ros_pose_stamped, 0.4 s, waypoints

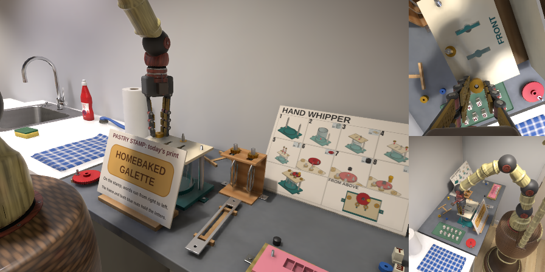R 545 81 176, -1 0 -100, -93 37 1, 29. Base. Camera -62 -515 448, 78 53 -33, 57 -82 3
pose: {position: {x: 0.5452, y: 0.0807, z: 0.1758}, orientation: {x: 0.559, y: -0.829, z: -0.001, w: 0.005}}
gripper: {position: 0.0290}
base: {forward: 0.0000, left: 0.0000, turn_left: 0.000}

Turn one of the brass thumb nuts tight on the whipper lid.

pose: {position: {x: 0.5447, y: 0.0809, z: 0.1760}, orientation: {x: 0.199, y: -0.980, z: 0.002, w: 0.006}}
gripper: {position: 0.0411}
base: {forward: 0.0002, left: -0.0001, turn_left: 0.000}
